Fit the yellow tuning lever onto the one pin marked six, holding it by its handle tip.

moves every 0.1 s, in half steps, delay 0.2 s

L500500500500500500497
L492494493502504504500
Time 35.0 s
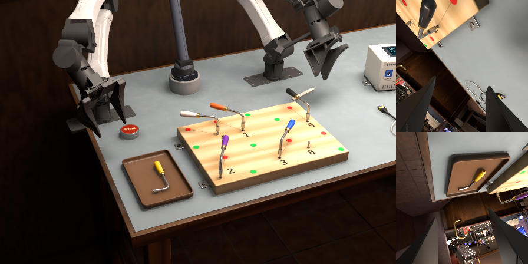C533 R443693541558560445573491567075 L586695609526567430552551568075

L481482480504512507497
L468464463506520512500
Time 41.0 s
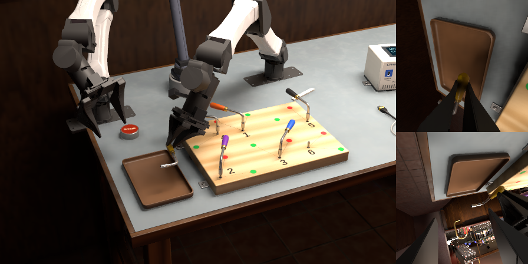C533 R443693541558560445573491567075 L481700537457578455584553510014

L625436517466516450500
L635452523468516447500
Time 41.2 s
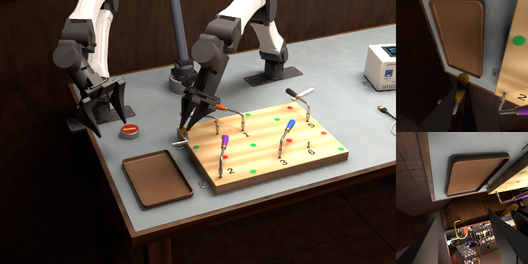C533 R443693541558560445573491567075 L489691537461576448588547501014

L642456527471516443500
L640458528475514441500
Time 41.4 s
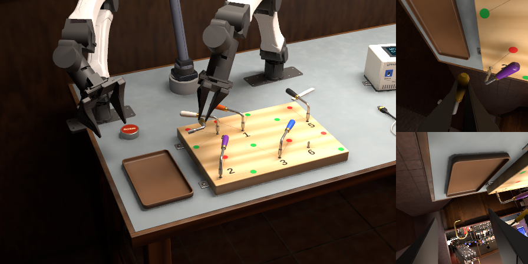C533 R443693541558560445573491567075 L504685539473575440596527490014

L633458524476514440500
L634466526483514439500
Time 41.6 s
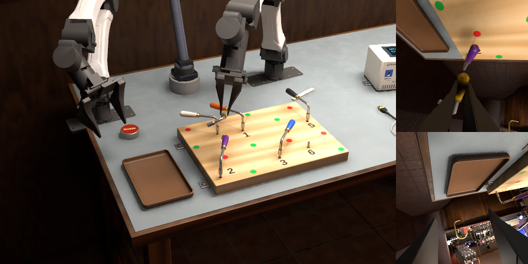C533 R443693541558560445574491567075 L517683542484575436598506483014

L635474528487512439500
L636482534493510438500
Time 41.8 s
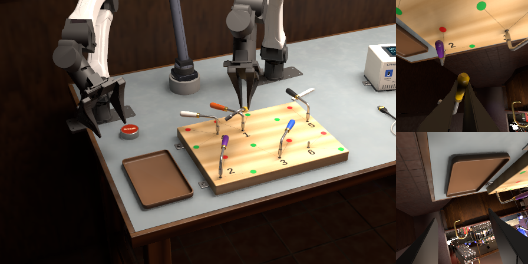C533 R443693541558560445573491567075 L530681545496573432596485477014

L633486540497508437500
L631490546501508436500
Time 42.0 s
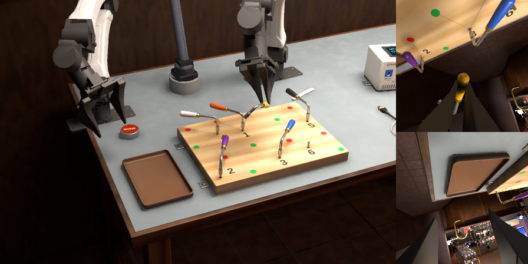C533 R443693541558560445573491567075 L543680548508572431590464474014

L626494548502506438500
L613498550503504445500
